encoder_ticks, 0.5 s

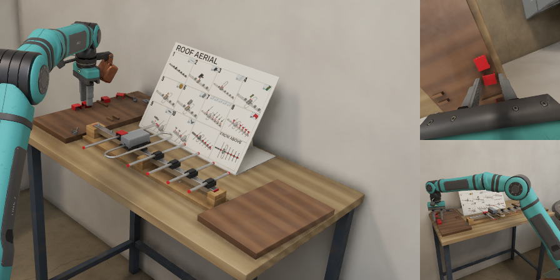R joints -76 31 68 0 82 49, 279 867 43, 0 0 -100, -45 89 0, 38. Camera 337 -895 731, 19 89 -42, 98 -18 8
1185,2397,2819,2050,2976,2608,38

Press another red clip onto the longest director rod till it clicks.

1185,2398,2824,2050,2971,2608,15
